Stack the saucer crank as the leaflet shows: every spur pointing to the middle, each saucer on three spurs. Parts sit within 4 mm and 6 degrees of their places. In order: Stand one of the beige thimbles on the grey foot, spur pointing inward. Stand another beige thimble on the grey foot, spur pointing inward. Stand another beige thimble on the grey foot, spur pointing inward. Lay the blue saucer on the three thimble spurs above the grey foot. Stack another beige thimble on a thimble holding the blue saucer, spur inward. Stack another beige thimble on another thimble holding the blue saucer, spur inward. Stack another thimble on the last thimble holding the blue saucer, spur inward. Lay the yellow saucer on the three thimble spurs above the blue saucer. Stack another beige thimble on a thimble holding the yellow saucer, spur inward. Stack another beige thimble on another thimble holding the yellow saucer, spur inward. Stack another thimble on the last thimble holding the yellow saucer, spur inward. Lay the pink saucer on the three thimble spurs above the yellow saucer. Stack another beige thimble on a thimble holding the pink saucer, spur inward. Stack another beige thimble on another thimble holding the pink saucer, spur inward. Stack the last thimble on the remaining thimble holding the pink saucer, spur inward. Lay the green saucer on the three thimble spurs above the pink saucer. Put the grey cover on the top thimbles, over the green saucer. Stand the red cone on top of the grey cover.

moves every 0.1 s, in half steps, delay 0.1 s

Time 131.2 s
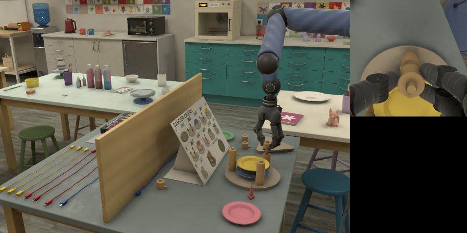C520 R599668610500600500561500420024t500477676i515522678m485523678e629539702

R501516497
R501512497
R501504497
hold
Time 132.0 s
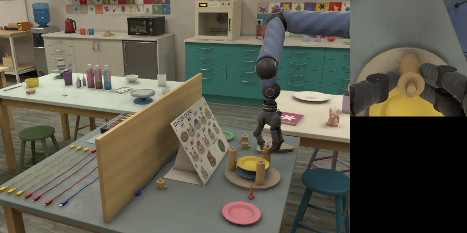C520 R599672610500600500561500421024t500476677i515523678m485524678e629541703

R501494497t500498500i500503500m500503500
R501494497t500497500i500504500m500504500
R501492497t500492500i500508500m500508500
R501478497t500484500i500515500m500515500
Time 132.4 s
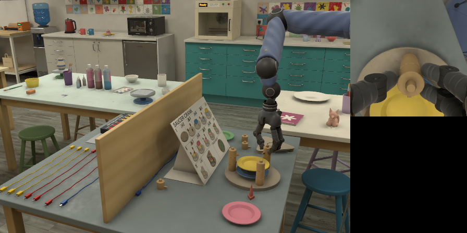C520 R599671610500600500561500421032t500473677i515526678m485527678e630541703

R500462496t500478500i500522500m500521500e508472505
R498452490t500475500i500526500m500525500e502464499
R493454477t500474500i500527500m500527500e487466488
R477468451t500472500i500527500m500527500
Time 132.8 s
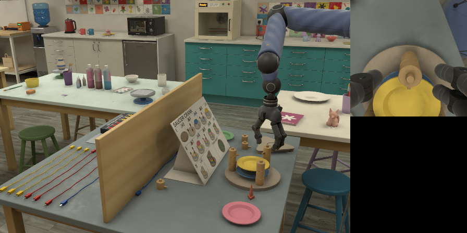C520 R599663609500600500561500421084t500446677i515552678m485552679e628534701

R464486424t500474500i500522500m500522500
R453504400500496500500t500478500i500521500m500523499
R448514387500492500500t500484499e403518411
R448518381500480500500t500492499i500511499m500510499e403518398
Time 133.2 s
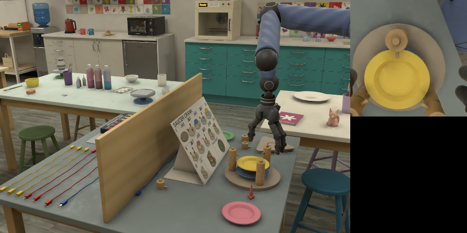C520 R590662592500600500563500422148t500413677i515583679m485584679e609535685

R448518381500466500500e410520393
R448518383501454502500t500499500e419520396
R446518383499446503500e428512397
R448520383498450501500
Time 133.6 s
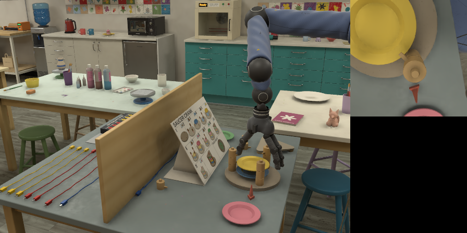C520 R579666567500600501581500442152t500408676i515590678m485590678e590538660

R446518382498460501500
R448522381499474503500
R447520385499486503500e454522393
R453528394e463524399
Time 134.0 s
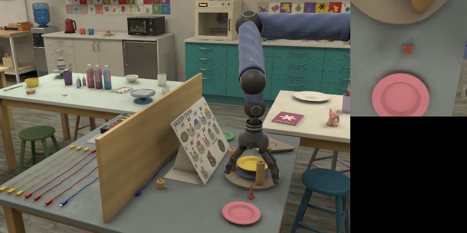C520 R567671542501600500594500465152t500408677i515590678m485590678e578542636

R459534411
R473536442
R487534471
R495520491499500503500
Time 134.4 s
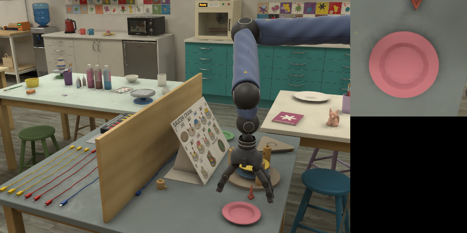C520 R559678525501600500594499466152t500408677i515590678m485590678e574549621

hold
R502498499
hold
hold
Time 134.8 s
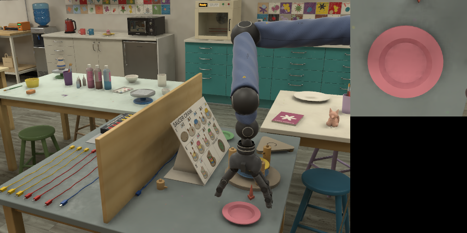C520 R559680525500600500594500466152t500408677i515590678m485590678e574549621

hold
R496526501t500505500i500494500m500494500
R493552503
R494560502t500504500i500495500m500495500
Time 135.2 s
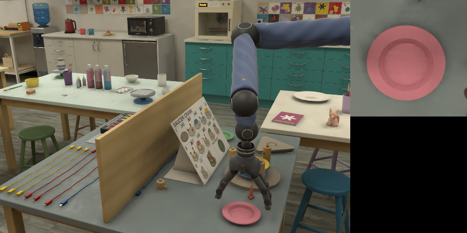C520 R558686525500600500594500466151t500412677i515585678m485585678e574553621

R496548501t500504500i500495500m500495500
R500536500t500504500i500495500m500495500
R502524499i500495500m500495500
R502514499t500503500i500495500m500496500
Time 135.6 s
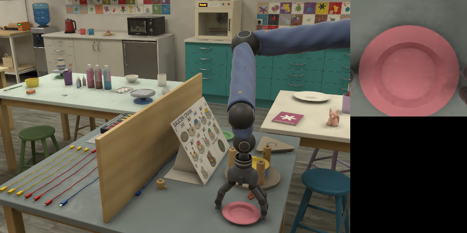C520 R557694526500600500594500466140t500417677i515579678m485579678e574559620

R502508499t500503500i500495500m500495500
Rt500503500i500495500m500495500
R501500497t500501500i500499500m500501500
Rt500504501i500497501m500498501
Rt500509503i500494502m500495502
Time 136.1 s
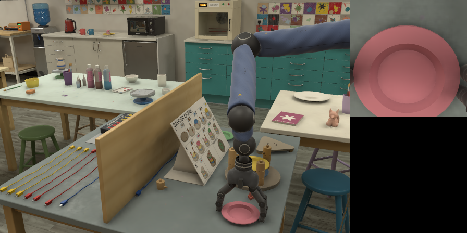C520 R557696526500600500594500466136t500418677i515576678m485577678e575560620

Rt500511503i500492502m500492502
hold
Rt500511501i500490501m500490501
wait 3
R502478499
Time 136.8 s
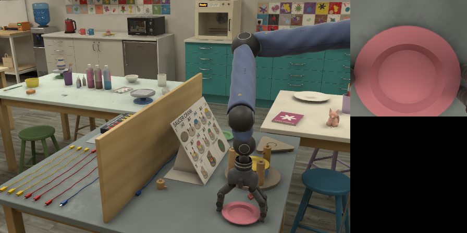C520 R557696526500600500594500466133t500420677i515575678m485575678e575560620

R502454506e498466505
R507426519500496500500
R514404537500494500500
R522396556500492500500
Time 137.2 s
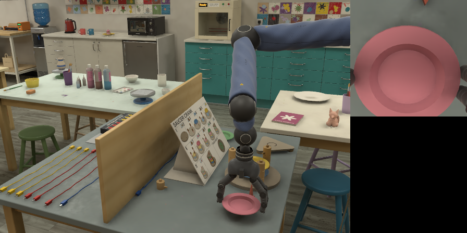C520 R559682530500600500595500468133t500420676i515575678m485575678e575550626

R527398569502490499500
R529406581502488499500e532424582
R533414590501486497500e541424589
R536436598501486497500e548442597
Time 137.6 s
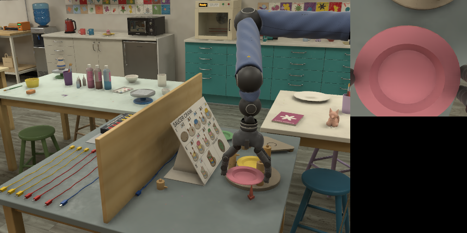C520 R565662547499600500597501477133t500420676i515575678m485575678e582533644

R538454603501484497500e555458603
R541478611501484497500e561476603
R542492615502482499500e568486604
R541498617500482500500e578490607
